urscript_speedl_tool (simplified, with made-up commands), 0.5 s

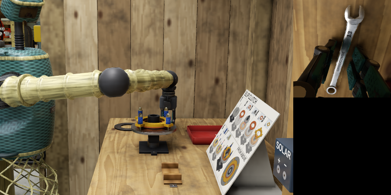R 110 489 1811, 0 100 0, 99 0 -17, 32. Base. Camera 512, 0 19 98, 100 -1 0

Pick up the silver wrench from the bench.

speedl(in_tool([0.000, 0.000, 0.011, 0.00, 0.00, -0.02]), a=5)
rq_move(206)
set_base([0.000, 0.000, 0.000])
